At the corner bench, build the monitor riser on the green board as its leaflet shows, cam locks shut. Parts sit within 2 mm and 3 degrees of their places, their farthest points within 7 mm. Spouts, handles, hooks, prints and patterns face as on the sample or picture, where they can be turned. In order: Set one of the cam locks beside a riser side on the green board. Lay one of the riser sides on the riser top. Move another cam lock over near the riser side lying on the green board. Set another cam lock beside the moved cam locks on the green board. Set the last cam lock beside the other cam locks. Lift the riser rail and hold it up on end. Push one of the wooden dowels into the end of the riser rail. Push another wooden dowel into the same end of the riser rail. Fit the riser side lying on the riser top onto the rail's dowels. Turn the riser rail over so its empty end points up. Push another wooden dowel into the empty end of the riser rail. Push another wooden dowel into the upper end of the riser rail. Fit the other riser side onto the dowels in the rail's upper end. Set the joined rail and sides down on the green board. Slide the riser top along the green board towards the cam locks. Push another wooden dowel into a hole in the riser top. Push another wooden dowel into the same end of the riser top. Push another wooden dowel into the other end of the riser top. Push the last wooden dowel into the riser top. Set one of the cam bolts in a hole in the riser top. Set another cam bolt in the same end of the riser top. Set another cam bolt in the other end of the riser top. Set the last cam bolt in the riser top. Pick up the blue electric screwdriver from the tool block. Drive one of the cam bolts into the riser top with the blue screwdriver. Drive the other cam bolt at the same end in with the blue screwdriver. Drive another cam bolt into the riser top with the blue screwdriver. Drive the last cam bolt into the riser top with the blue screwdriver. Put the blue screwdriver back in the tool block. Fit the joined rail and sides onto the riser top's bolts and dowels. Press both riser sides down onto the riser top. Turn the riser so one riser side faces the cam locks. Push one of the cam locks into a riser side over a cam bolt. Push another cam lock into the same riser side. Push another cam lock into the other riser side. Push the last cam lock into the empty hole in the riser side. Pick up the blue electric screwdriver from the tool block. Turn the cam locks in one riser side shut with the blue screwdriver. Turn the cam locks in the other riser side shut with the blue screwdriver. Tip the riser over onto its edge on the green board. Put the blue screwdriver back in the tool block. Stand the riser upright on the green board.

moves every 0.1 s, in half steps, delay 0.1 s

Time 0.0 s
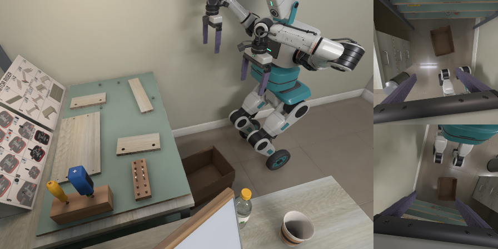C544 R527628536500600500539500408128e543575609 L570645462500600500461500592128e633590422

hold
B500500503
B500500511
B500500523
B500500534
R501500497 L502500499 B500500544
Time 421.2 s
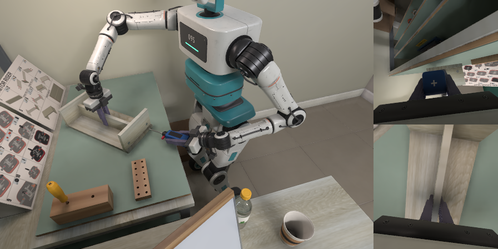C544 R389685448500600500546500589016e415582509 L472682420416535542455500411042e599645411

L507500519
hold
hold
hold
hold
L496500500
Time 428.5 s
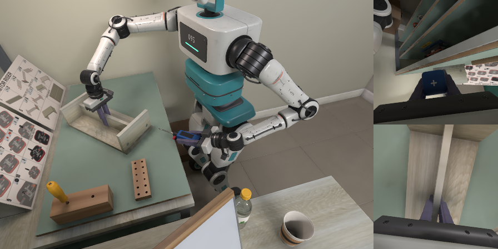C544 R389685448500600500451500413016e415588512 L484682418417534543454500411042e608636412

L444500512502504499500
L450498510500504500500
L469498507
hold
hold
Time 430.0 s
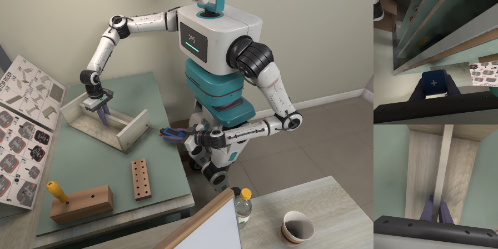C544 R389685448499600500451500413016e415588512 L468682423418534546451500413042e596648409

L483500507
L487500505
L485498506
L484498509
L483500510
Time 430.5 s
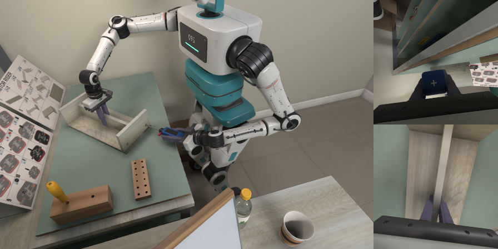C544 R388685448499600500451500413016e415588512 L467682424418534547450500413042e594648409

L481500511
hold
hold
hold
hold
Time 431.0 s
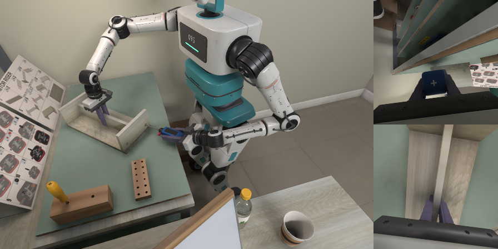C544 R388685448499600500452500412016e415588512 L467682424419534547451501413042e594649409

L490498503
L499498498
L515498486498498501500
L527500470
L513500451
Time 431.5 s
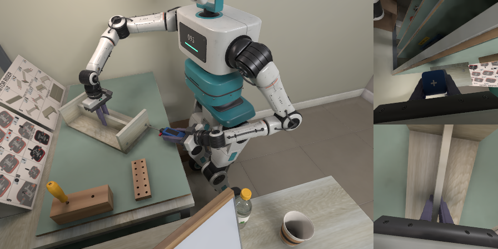C544 R388685448499600500452500412016e414588512 L469682422418534546451500413042e595648409

L488500435
L464500423
L453500416500498500500
L449500416
L453500423499498498500
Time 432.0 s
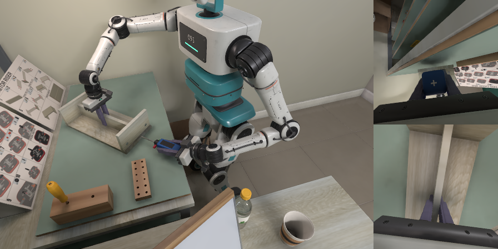C544 R388685448499600500452500412016e415588512 L462682403418534546451500413042e590650398

L466500441
L478498462500498500500
L490500483
L497500495
hold
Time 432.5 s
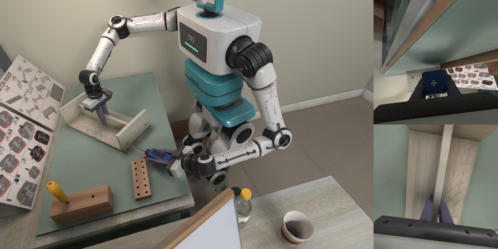C544 R388685448499600500452500412016e415588512 L455682391418535545452501412042e580653389

hold
L497500502
L491500505
L486498508
L481498511
L482500508
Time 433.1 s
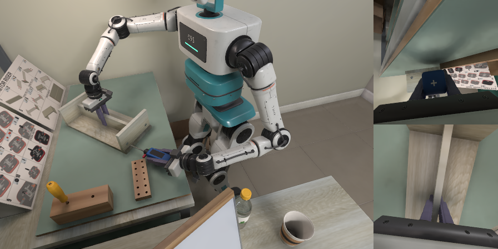C544 R388685448499600500452500412016e415588512 L453682392418535545452500412042e579654389

L485500506
L488500507
L486500508
L484500509
L483500510
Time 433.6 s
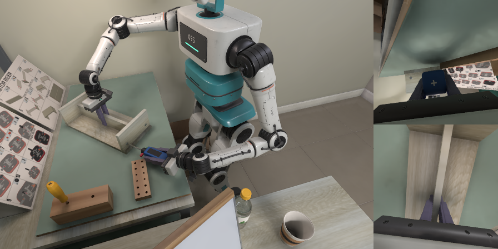C544 R388685448499600500452500413016e415588512 L450682394418534545452500412042e576654389

L483500510
L485500511
L483500510
L481500511
L479500512
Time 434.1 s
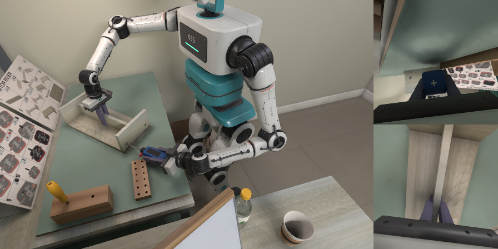C544 R387685448499600500451500413016e415588512 L450682394418534545452501412042e575655389

hold
hold
hold
hold
hold
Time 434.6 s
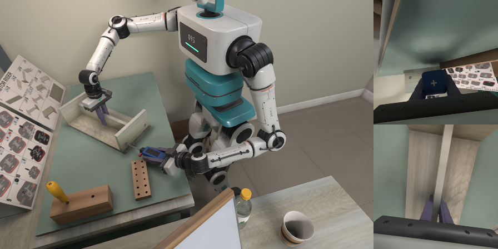C544 R387685448499600501450500413016e415588512 L449682394418534545453502412042e575655389

L491500508
L499498503
L517496493494502501500
L531492482488504503500
L525476476473508504500
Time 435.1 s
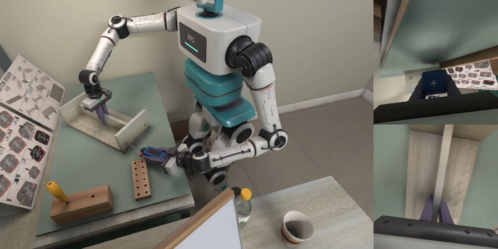C544 R387685448499600501450500413016e414588512 L451681393418536544452499412042e577654389

R518514494 L510458473452514505500
L494442474436522505500
R517514497 L483432475425530507500e467478424
L480428474423536503500e447472417
R517512497 L480428474425538502500e434464411
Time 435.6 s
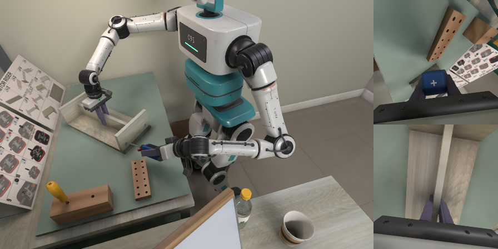C544 R387685448499600501450500413016e414588512 L451667386424555535437452438042e577648375

R519506496 L480428474427542501500
R519496496 L483428475429546497500
R514476496 L482424473431550494500
R507454500 L479422473433552493500
R499434498497502499500 L470420464438552490500
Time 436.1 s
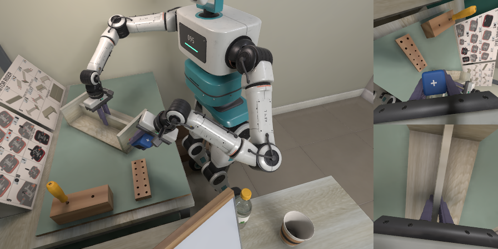C544 R389682448500600501451501413016e414586513 L445645378440578517424438520042e548631348

R502430496496504500500 L458420453445550488500
R504426495492512498500e502462527 L444420440449550488500
R508420493488520495500e502464531 L433418433453550488500
R510414489483526494500e503466537 L427416431457550486500
R514410487480528493500e505470541 L426424430460550484500e414388508
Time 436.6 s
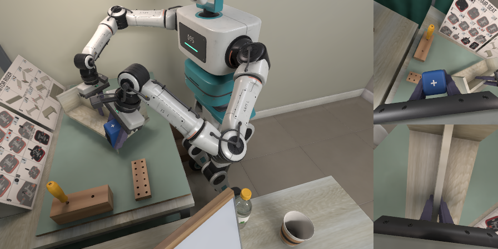C544 R390665447502600493440496420016e415579518 L431626363456590504440468573042e523613343

R514410487481530491500e507474540 L429454430466544485500e428402516
R511410487480530489500e508476537 L432488431472536488500
R513414486480530489500e508478533 L432536435480526493500
R514422485479530487500e509484534 L436568442486518496500
R519444482478534483500e508496533 L454576457490512499500
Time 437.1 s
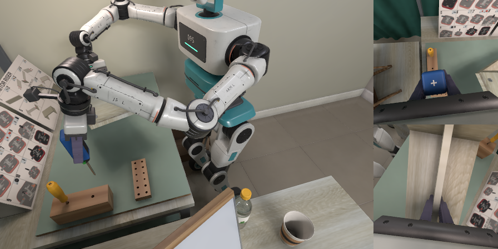C544 R394642442507596471416490446016e417572532 L411627343470595493468497595042e501591351

R523462480476538479500e508508537 L470566473494506501500
R525478479474540476500e507518535 L486556487497502502500
R525482479475538473500e508518533 L496546498
R525484479476538470500e508516530 L500538500
R526484478475538469500e509520532 L500530500
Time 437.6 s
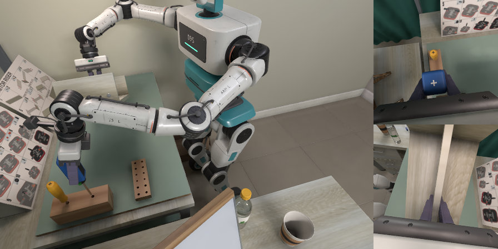C544 R400638437514585449402503480016e419575540 L407641340470595491471500596042e499596353

R527484479476536467500e509522527 L501518502500500500500e499516505
R526484480477532465500e509522523 L501508502
R525484479478530462500e506522515 L502504503
R525482479479530459500e506522515
R526482480479528459500e508526514
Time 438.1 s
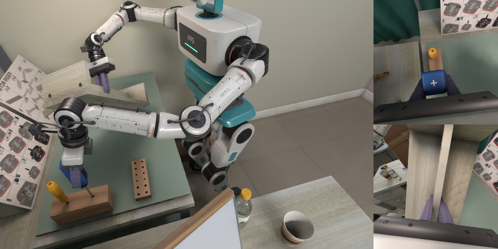C544 R407637430520563425410542511016e422583549 L407645340470595491471500596042e499600353

R526482480477526458500e508528514
R524484481478522455500e506534506
R524484481480520454500e506536506
R523492484480518454500e504540500
R523502484480514454500
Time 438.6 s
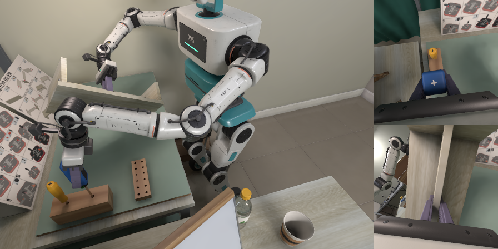C544 R413635424522540411437576518016e424590553 L407645340470595491471500596042e500599353

R520522486483512455500
R519544489484508456500
R517556490482506457500
R513558490482506457500
R514554492484504461500
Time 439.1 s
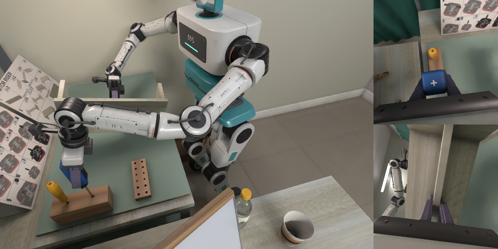C544 R417649421524515404477597509016e427609551 L407645340470595491471500596042e500600353

R512548493487502466500
R509538492490500478500
R504530495493500488500
R503522498
R503518501
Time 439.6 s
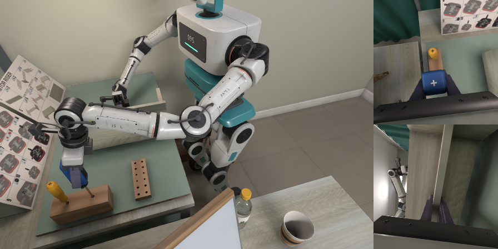C544 R419664419525501403500600502016e432625543 L407645340470595491471500596042e500600353

R503510501
R502502499
R502500499
hold
hold
hold
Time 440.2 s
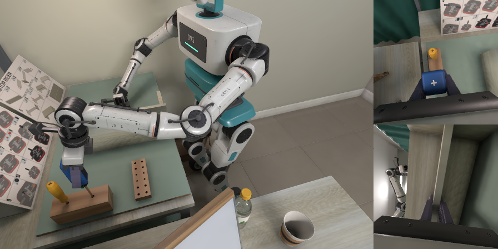C544 R419666420525501403500600501016e433627542 L407645340470595491471500596042e500600353

hold
L502496499
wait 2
L503498501
hold
R500494500500504500500
hold
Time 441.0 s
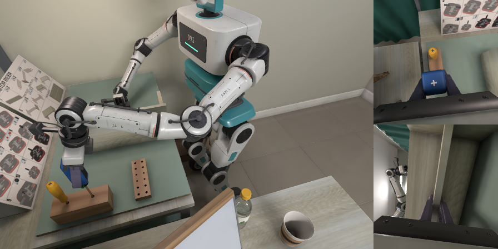C544 R419666420525501403500600501016e433627542 L407645340470595491471500596042e500600353

hold
hold
R501494502500504500500
hold
hold
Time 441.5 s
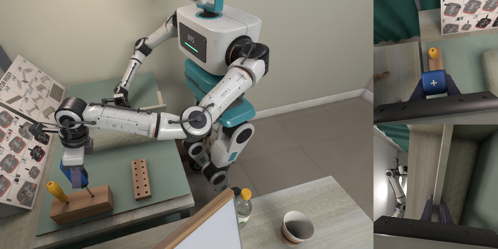C544 R419666419524502403500600502016e433626543 L407645340470595491471500596042e500600353

hold
R502494499498500501526
R502500499498498501500 L500504500
L500514500
L501526502
R501500502500498500500 L503536501
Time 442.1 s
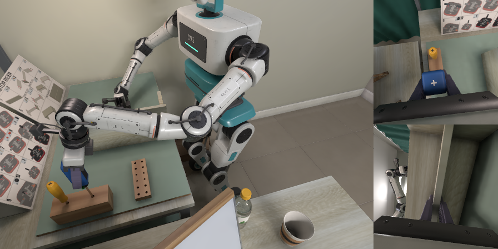C544 R419666419523502403499600502016e433626543 L407646340470595491471500596042e500600353

R499508510499496498500 L502542499
R496510521499494498500 L500544500
R493508539 L501534502
R485502557500498500500 L500520500500500500534
R482500568 L500508500
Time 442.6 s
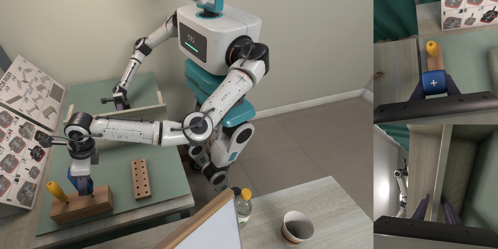C544 R418666426527500404500600501042e433625546 L407658340470595491471500596042e501606354

R479500575
R477498580
R476496586 L500496500
R474494594 L500484500
R472490602 L500466500
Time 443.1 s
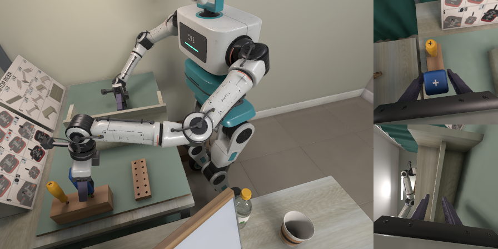C544 R411665448527500404500600500042e436619556 L407658340470595491471500596076e501606354

R471486609e508470533 L502440499
R469486613e507472528 L500418500
R469486609e505480520 L500408500
R472488600 L500408504
R480490572 L504420519501500497500
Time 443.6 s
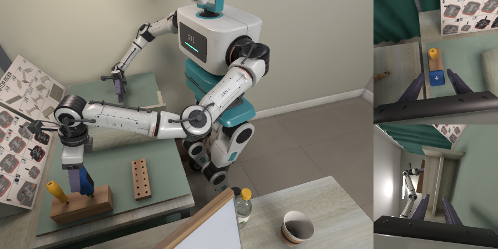C544 R404662475527501404500600501042e438613563 L407641340470595491471500596076e499598353

R489494544 L508440537501500495500
R495498519 L512470572501502490500
R499500505 L517496604502502487500
L520512618504502486500e483512522
L523518623505502485466e477506525
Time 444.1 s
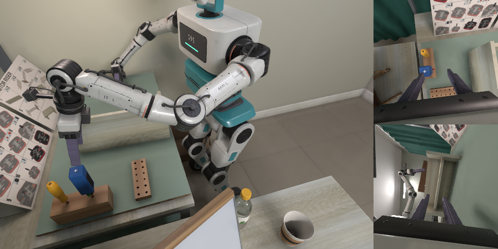C544 R401661487527500404500600500042e439612564 L410627355476597492472501596076e495593357

L523520626505500485500e476492526
L521518627505502485500e476476526
L523516626505502485500e473468530
L524518625505502485500e470468536
L522518621505502485500e468470544
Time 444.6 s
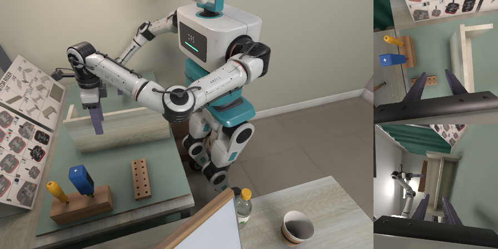C544 R401661487527500404500600500042e439612564 L416633393490599496474501596042e487588366

L519514612506502487500e470484548
L513510582506500490500
L509506551503500494500
L504502523
L501502506
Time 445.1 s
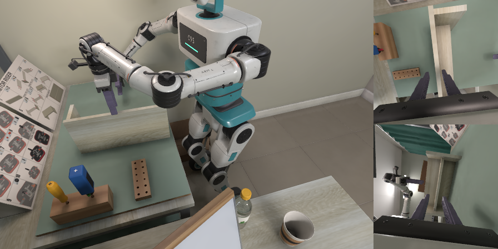C544 R400661487527500404500600500042e439612564 L420636416499600499474501597042e481586375

hold
hold
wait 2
R500498500
L499500498
hold
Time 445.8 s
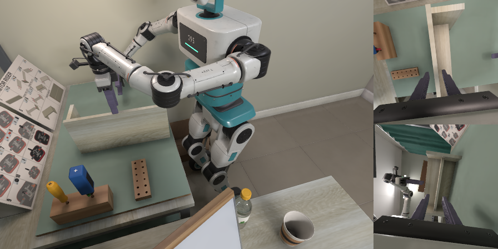C544 R401661487527500404500600500042e439612564 L420636416500600500475500597042e481586375

hold
hold
L500510500
L500522500
L500540500500502500500
L498556501
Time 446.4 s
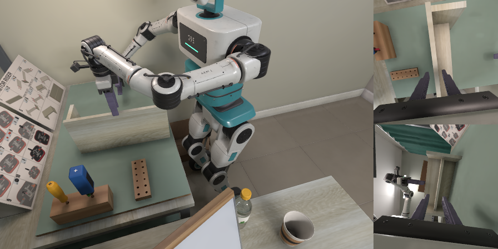C544 R400661487527500404500600500042e439612564 L420640416499600500475500597042e481587375

L498564501502502499500
L500566500502504499500
L500558500
L500544500498502501460
L501526502498500501460
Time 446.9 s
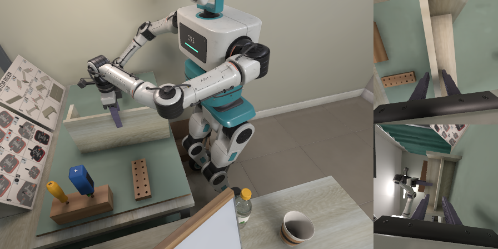C544 R400661487527500404500600500042e439612564 L420656416500600500477500597042e482597375

L499512503500500500460
hold
L500500500500500500468
hold
L500498500500500500500
hold
